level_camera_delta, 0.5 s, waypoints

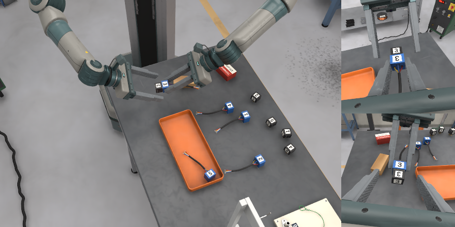R -52 1067 803, 79 57 21, 19 8 -98, 90. L -13 1069 811, -79 61 -9, -18 -9 98, 31. Camera 1181, 0 84 54, 100 0 0

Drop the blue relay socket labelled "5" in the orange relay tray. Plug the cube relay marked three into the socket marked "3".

R459471490 L487523495494501501469
